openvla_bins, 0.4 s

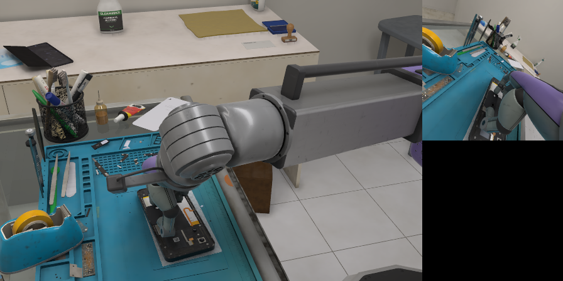R -76 112 707, -5 84 54, -32 -53 79, 15, tips 17 23 104, 17 72 105, 7 33 76, -8 29 69, -17 30 61. Camera 504, 1 -84 -54

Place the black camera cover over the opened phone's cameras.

162 139 117 127 118 127 1 128 128 128 128 128 128 128 128 128 128 128 128 128 128 128
